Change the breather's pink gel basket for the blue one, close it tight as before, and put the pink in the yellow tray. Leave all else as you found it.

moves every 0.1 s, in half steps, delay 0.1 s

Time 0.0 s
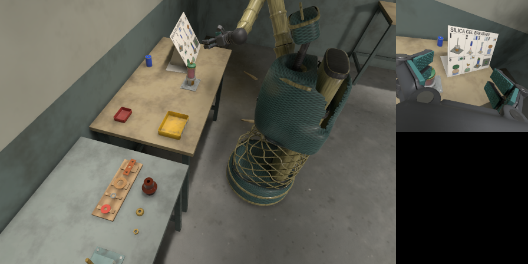C548 R531676597438545564568490573112e622611661

hold
B500500502
B500500506
B500500513
B500500520
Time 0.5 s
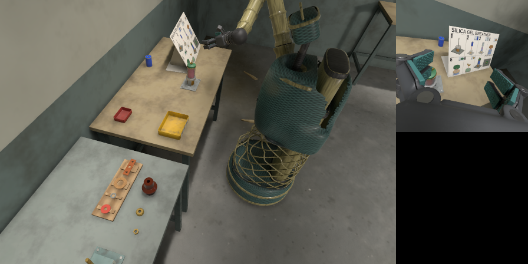C548 R530676595437545563567490574112e619611660

R499500497 B500500527
B500500533
B500500539
B500500545
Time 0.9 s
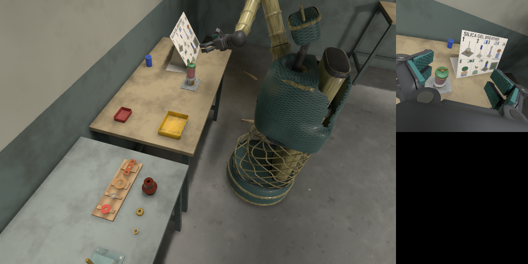C548 R525676582431545557559490580112e607611656

R499500497 B500500550
B500500555
B500500560
B500500565
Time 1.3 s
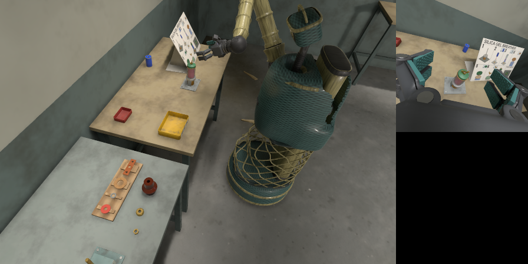C548 R518676559423545545546490588112e588611645

B500500570
R499500497 B500500573
B500500576
B500500579
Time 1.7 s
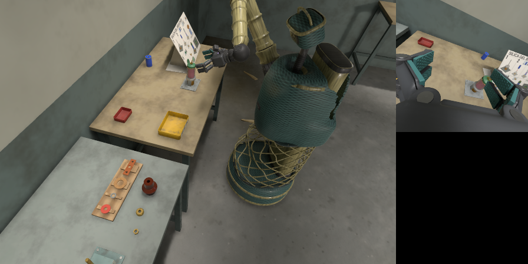C548 R516676528415545527525490596112e565611627

B500500582
B500500583
B500500584
B500500585
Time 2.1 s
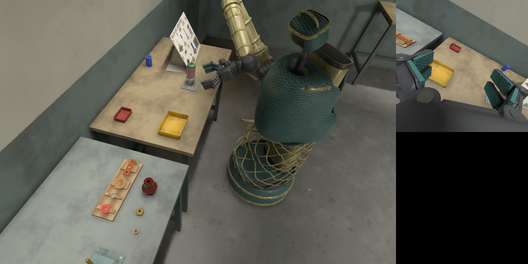C548 R522676492411545505501490600112e545611601

B500500586
B500500586
B500500584
B500500582
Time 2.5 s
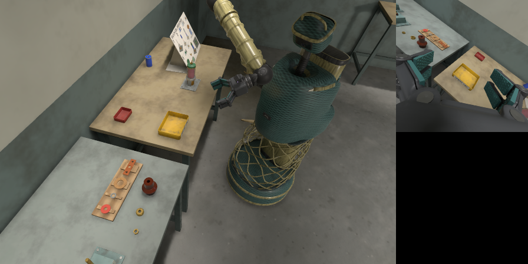C548 R536676458412545482475490596112e531611569

B500500581
B500500579
B500500576
B500500572
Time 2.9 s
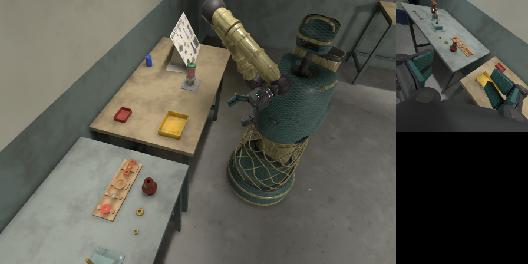C548 R558676431419545462453490588112e526611537

B500500568
B500500565
B500500560
B500500555
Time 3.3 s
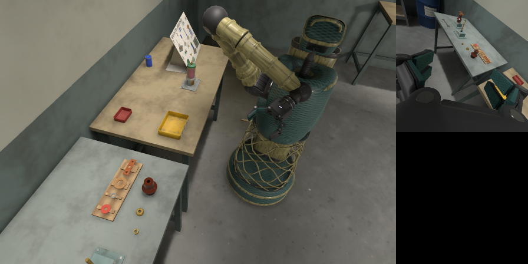C548 R579676413428545447437490577112e528611511

R499498502 B500500550
B500500544
B500500538
B500500532
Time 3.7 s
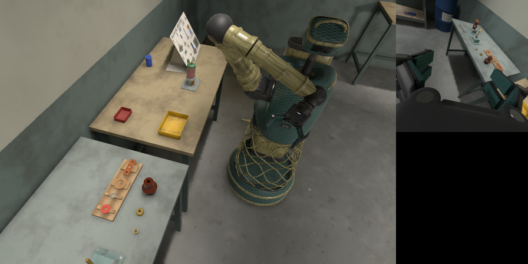C548 R596676404436545437427490568112e532611494

B500500526
B500500520
R499500502 B500500513
B500500506
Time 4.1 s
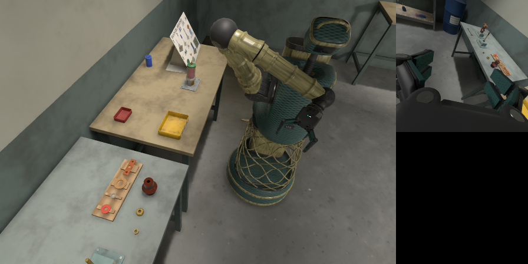C548 R604676400440545434423490563112e534611486

B503500501
B511500500
B521500499
B531500499
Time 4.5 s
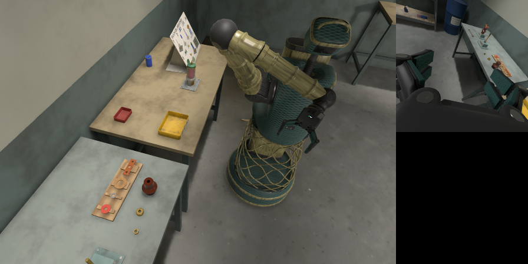C548 R603676396440545433423490563112e533611481

B540500499
B547500499
B554500499
B561500500
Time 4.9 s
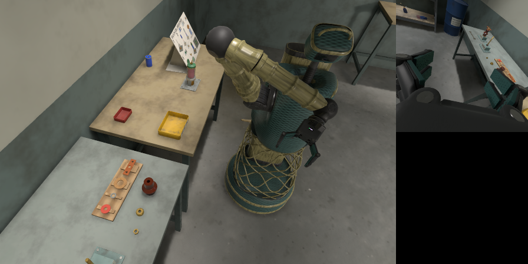C548 R598676377440545433423490563112e528611462

B565500500
B568500500
R500500500 B569500499
B569500499
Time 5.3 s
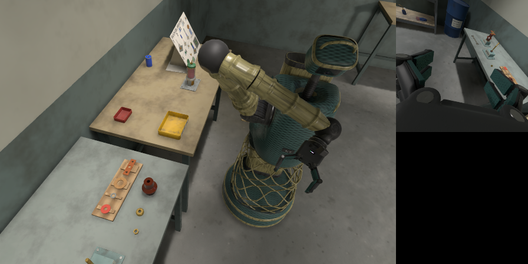C548 R590676349440545434423490563112e520611435

B567500499
B563500500
B558500500
B552500500
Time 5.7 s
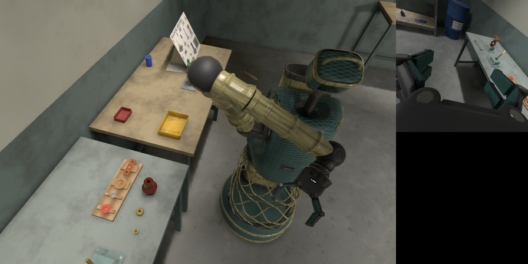C548 R582676322440545434423490563112e512611409

B545500499
B537500499
R501498503 B527500500
B517500500
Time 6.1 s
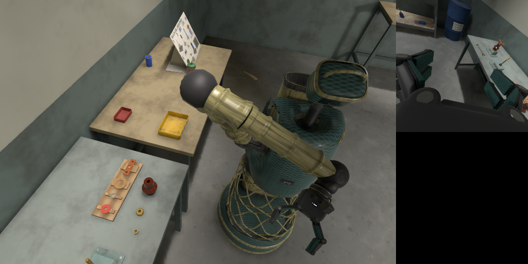C548 R577676307440545434423490563112e507611393

hold
B501500497
B499500492
B499500484
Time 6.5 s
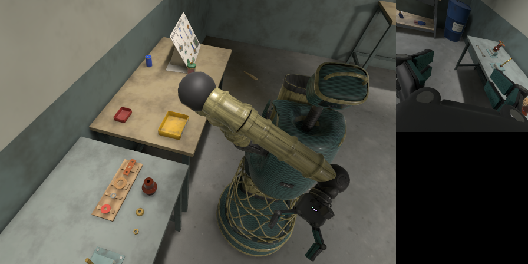C548 R575676306439545434424490564112e506611393

B500500478
B500500471
R500500500 B500500465
R499500502 B500500459
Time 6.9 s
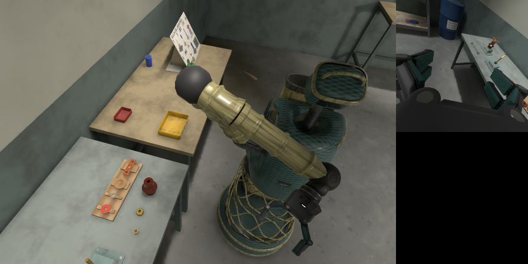C548 R564676311434545440429490570112e503611403

B500500454
B499500448
B499500443
R501498503 B500500438
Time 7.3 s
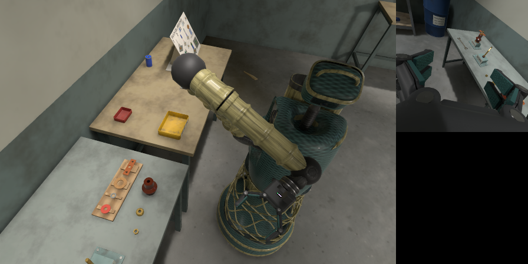C548 R546676323426545450441490580112e499611424

B501500434
B500500430
B500500427
R502498501 B500500423
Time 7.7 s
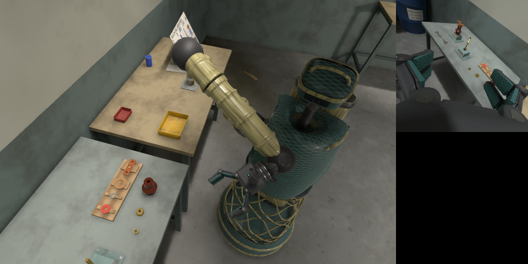C548 R524676344417545467459490591112e499612452

B500500420
B500500418
B500500417
R500500500 B500500415
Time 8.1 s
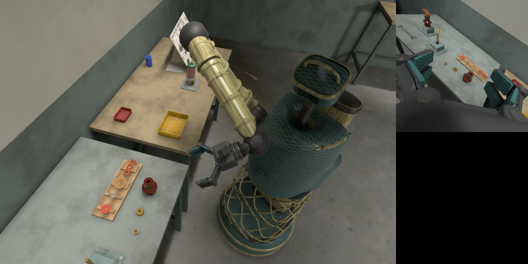C548 R504676373411545488482490598112e507612484

B500500414
B500500414
B500500415
B500500416
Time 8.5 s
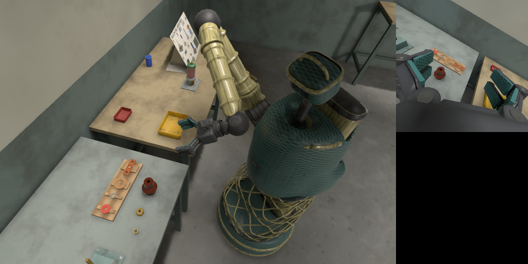C548 R491676409411545511508490599112e523612515

B500500417
B500500419
B500500420
B500500424
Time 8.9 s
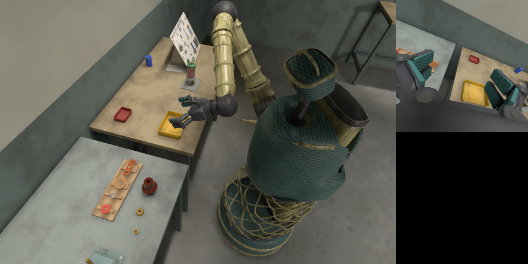C548 R489676444417545533532490594112e545612539

B500500427
B500500431
B500500435
R501498498 B500500439
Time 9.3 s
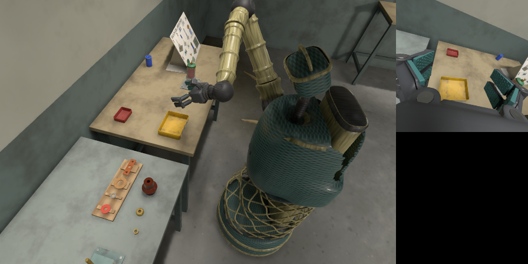C548 R493676474425545549551490586112e568612556

B500500443
B500500449
R499500497 B500500455
B500500461
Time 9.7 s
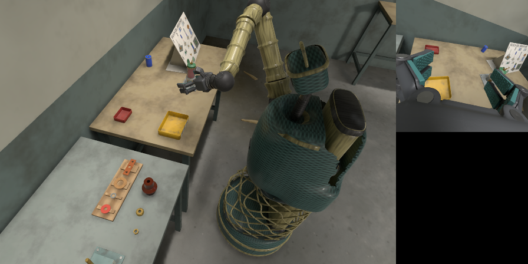C548 R501676495434545560563490577112e587612564

R499500497 B500500466
B500500472
B500500479
R499500497 B500500486
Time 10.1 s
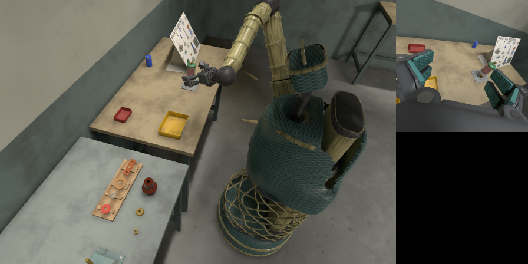C548 R506676506439545566570490571112e598611567

R498500496 B500500492
hold
hold
hold
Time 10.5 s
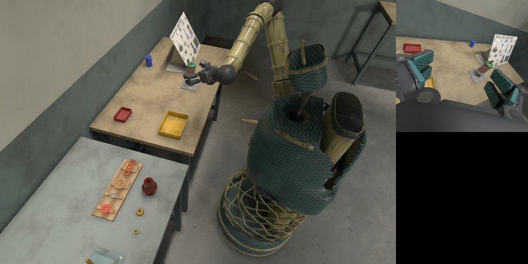C548 R507676508441545567571490570112e600611567

R500498500
R500490500e500490500
R500480500e500480500
R501468498e500468500
R501460498e500462500
